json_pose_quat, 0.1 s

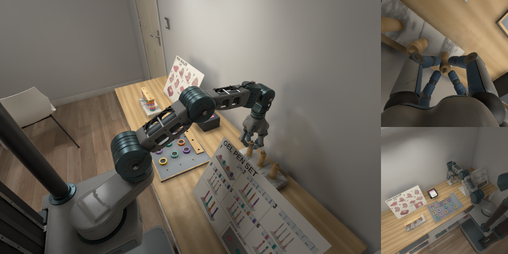R 739 64 109, 0 0 -100, 17 99 0, 32, tips 0 -26 157, 25 0 157, 0 26 157, -26 0 157. Base. Camera 218 -404 757, 31 71 -64, 89 -44 -5
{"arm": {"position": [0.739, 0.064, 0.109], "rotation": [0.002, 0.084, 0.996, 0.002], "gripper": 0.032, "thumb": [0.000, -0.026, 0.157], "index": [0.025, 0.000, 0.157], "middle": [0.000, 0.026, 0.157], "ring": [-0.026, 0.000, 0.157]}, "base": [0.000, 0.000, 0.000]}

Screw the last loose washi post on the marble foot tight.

{"arm": {"rotation": [0.002, 0.104, 0.995, 0.002], "gripper": 0.009, "thumb": [0.000, -0.019, 0.157], "index": [0.019, 0.000, 0.157], "middle": [0.000, 0.019, 0.157], "ring": [-0.019, 0.000, 0.157]}}
